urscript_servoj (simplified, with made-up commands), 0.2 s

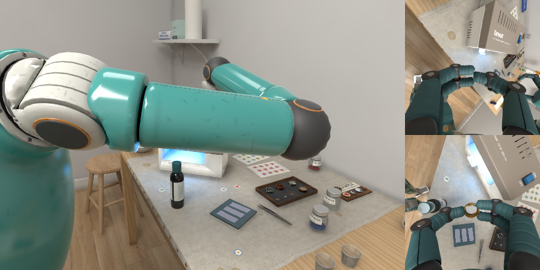R joints 54 75 -27 116 84 -78 68, 485 -247 951, 29 30 -91, 92 -35 18, 18, tips 0 -20 130, 12 14 130, -12 15 131. L joints 78 57 -50 110 -98 65 -7, 512 50 967, 25 -53 -81, 21 -79 58, 0, tips 0 8 128, 12 -4 130, -12 -4 130. Torso joints 452. Base. Camera -203 -515 1226, 88 34 -33, 36 -93 1
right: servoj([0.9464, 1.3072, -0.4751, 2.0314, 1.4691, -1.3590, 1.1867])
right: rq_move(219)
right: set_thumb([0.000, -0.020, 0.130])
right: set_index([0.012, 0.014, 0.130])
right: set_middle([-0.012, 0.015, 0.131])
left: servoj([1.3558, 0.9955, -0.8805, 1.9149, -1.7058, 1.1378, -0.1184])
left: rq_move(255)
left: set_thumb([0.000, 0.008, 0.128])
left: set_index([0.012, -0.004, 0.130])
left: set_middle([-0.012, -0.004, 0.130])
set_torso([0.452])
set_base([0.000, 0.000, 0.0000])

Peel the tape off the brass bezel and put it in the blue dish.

right: servoj([0.9979, 1.3056, -0.5116, 2.0858, 1.3884, -1.4153, 1.2818])
right: rq_move(249)
right: set_thumb([0.000, -0.011, 0.126])
right: set_index([0.012, 0.005, 0.125])
right: set_middle([-0.012, 0.005, 0.126])
left: servoj([1.3587, 1.1125, -0.8765, 2.0155, -1.7398, 1.2172, -0.0068])
left: rq_move(254)
left: set_thumb([0.000, -0.006, 0.118])
left: set_index([0.012, 0.009, 0.120])
left: set_middle([-0.012, 0.007, 0.122])
set_base([0.000, 0.000, -0.0004])
